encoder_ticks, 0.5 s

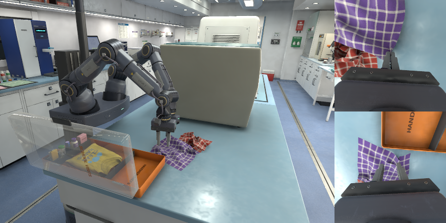R joints -6 57 -11 74 -14 50 89, 584 -201 87, 0 0 -100, -99 -17 0, 36. L joints -21 68 -5 75 -11 41 -70, 535 -17 40, -1 -12 -99, -99 14 -1, 2. Torso joints 596. Base. Camera 932 -1031 579, -35 87 -34, 93 38 2
1980,2696,1923,2886,1884,2622,3066,36,1804,2825,1988,2906,1923,2519,1249,2,596,0,0,2048

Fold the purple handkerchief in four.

1972,2694,1921,2897,1885,2617,3075,36,1824,2794,1993,2970,1901,2486,1203,0,596,0,0,2048
